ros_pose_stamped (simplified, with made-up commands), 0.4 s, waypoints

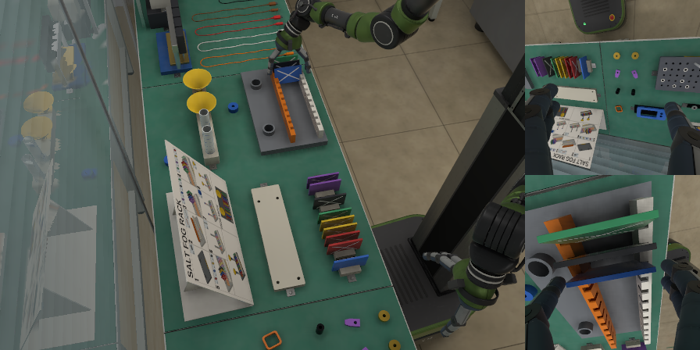R 340 -626 92, 2 19 -98, -98 20 2, 119, tips 0 -69 145, 12 67 147, -12 69 147. L 367 338 372, 11 -26 -96, 24 94 -23, 126, tips 0 75 145, 12 -74 147, -12 -74 147. Base. Camera 807 560 1299, -17 -54 -83, -95 30 0
right_pose: {position: {x: 0.3397, y: -0.6260, z: 0.0924}, orientation: {x: -0.628, y: 0.772, z: 0.069, w: 0.067}}
right_gripper: {position: 0.1192}
right_thumb: {thumb_x: 0.0000, thumb_y: -0.0685, thumb_z: 0.1455}
right_index: {index_x: 0.0115, index_y: 0.0668, index_z: 0.1468}
right_middle: {middle_x: -0.0115, middle_y: 0.0689, middle_z: 0.1467}
left_pose: {position: {x: 0.3666, y: 0.3379, z: 0.3717}, orientation: {x: 0.114, y: 0.983, z: -0.125, w: 0.068}}
left_gripper: {position: 0.1261}
left_thumb: {thumb_x: 0.0000, thumb_y: 0.0752, thumb_z: 0.1454}
left_index: {index_x: 0.0115, index_y: -0.0741, index_z: 0.1465}
left_middle: {middle_x: -0.0115, middle_y: -0.0741, middle_z: 0.1465}
base: {forward: 0.0000, left: 0.0000, turn_left: 0.000}

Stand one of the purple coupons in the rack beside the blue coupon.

right_pose: {position: {x: 0.3395, y: -0.6319, z: 0.1134}, orientation: {x: -0.628, y: 0.772, z: 0.067, w: 0.070}}
right_gripper: {position: 0.1171}
right_thumb: {thumb_x: 0.0000, thumb_y: -0.0673, thumb_z: 0.1457}
right_index: {index_x: 0.0115, index_y: 0.0662, index_z: 0.1470}
right_middle: {middle_x: -0.0115, middle_y: 0.0669, middle_z: 0.1467}
left_pose: {position: {x: 0.3667, y: 0.3378, z: 0.3717}, orientation: {x: 0.114, y: 0.983, z: -0.126, w: 0.068}}
base: {forward: 0.0000, left: 0.0001, turn_left: 0.000}
